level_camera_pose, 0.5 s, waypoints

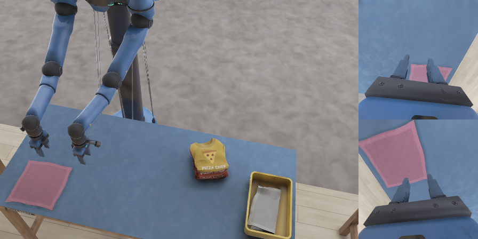R -681 1502 1040, 0 100 0, 29 0 96, 46. L -461 1503 997, 0 100 0, -27 0 -96, 47. Base. Camera 1691, 1 77 64, 100 -1 0
R330875510500600500529500596046 L385876499500600500473500404047 B500500500

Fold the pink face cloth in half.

R330875510500600499528501596046 L385876499499600499473499404047 B501415499
